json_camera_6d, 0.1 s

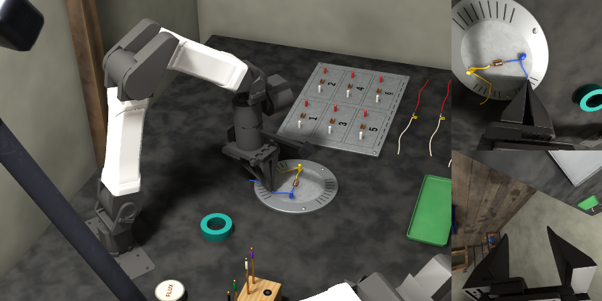R 305 299 1067, 61 31 73, -43 -64 63, 75. L 91 74 1552, 9 82 56, -66 47 -58, 1. Camera 1017, -5 -80 -60
{"right": {"position": [0.305, 0.299, 1.067], "rotation": [-0.667, 0.699, 0.256, -0.433, -0.644, 0.630], "gripper": 0.075}, "left": {"position": [0.091, 0.074, 1.552], "rotation": [0.742, 0.318, -0.590, -0.663, 0.471, -0.581], "gripper": 0.001}}

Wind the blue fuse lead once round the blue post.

{"right": {"position": [0.305, 0.299, 1.067], "rotation": [-0.667, 0.700, 0.256, -0.434, -0.644, 0.630], "gripper": 0.075}, "left": {"position": [0.091, 0.083, 1.541], "rotation": [0.790, 0.319, -0.523, -0.609, 0.503, -0.613], "gripper": 0.000}}
